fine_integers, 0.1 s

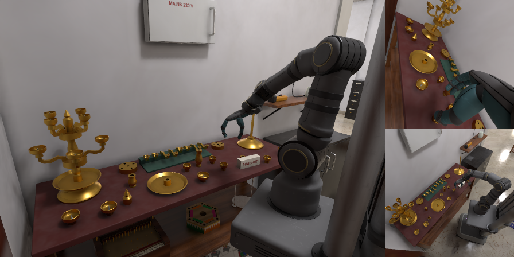R 340 -154 207, -2 5 -100, 98 22 0, 44, tips 13 12 104, 20 68 105, 5 68 106. Base. Camera -19 642 523, 54 -78 -32, -82 -58 1
34007,-15401,20730,-19329,-24159,-500,4368,1269,1175,10420,1973,6779,10498,520,6828,10564,0,0,0

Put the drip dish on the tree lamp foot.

39626,-11381,17574,-18712,-24151,-1287,4595,1278,1023,10424,1971,6853,10501,518,6884,10582,0,0,0
